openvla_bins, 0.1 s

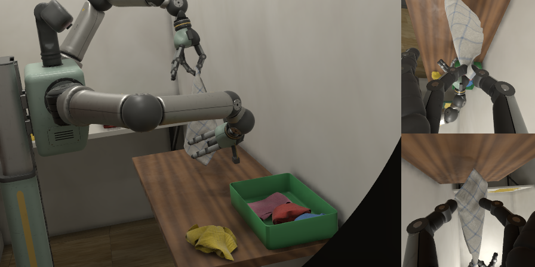R 69 37 1794, -21 31 93, -95 17 -27, 33, tips 0 -26 145, 23 102 129, 0 24 146, -23 102 129. L -18 -221 1908, 28 96 2, 92 -27 29, 0, tips 0 8 146, 23 -78 145, 0 -6 149, -23 -87 141. Base. Camera 686, -9 -96 -27

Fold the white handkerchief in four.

128 128 128 128 129 128 67 128 128 128 128 128 128 128 128 128 128 128 128 128 128 128 128 128 128 0 128 128 128 128 128 128 128 128 128 128 128 128 128 128 128
